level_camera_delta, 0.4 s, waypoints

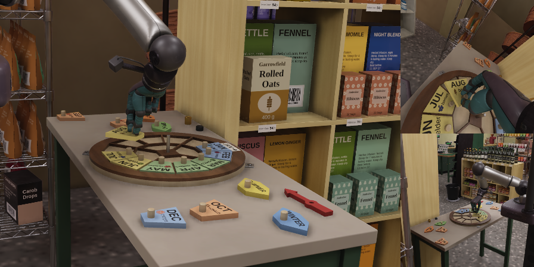R -138 353 1336, -11 99 5, -35 -9 93, 4, tips 15 35 124, 24 54 126, 6 54 125, -10 43 56, -22 42 51. Base. Camera 437, 1 26 97, 100 -5 0

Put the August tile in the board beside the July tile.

R482526532501464503496t501512496i498492497m500495497r500500500l501500500 B500501500
